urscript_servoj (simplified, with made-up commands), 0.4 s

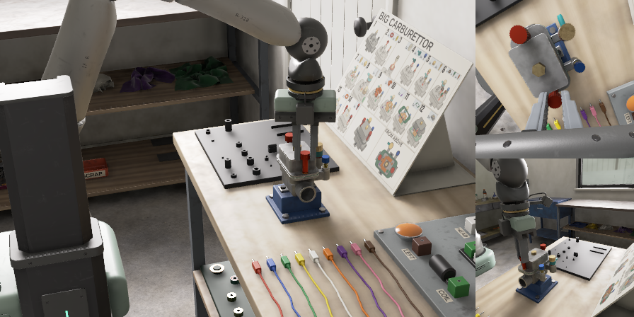R joints 99 17 4 103 -1 60 -74, -8 -476 994, 0 0 -100, -35 -94 0, 18. Torso joints 462. Camera -1285 -23 1649, 87 -22 -44, -26 -96 -3
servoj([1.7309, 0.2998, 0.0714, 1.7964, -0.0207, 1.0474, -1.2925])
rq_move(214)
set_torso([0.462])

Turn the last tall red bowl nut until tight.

servoj([1.5916, 0.2975, -0.0965, 1.7976, 0.0360, 1.0463, -0.4441])
rq_move(232)
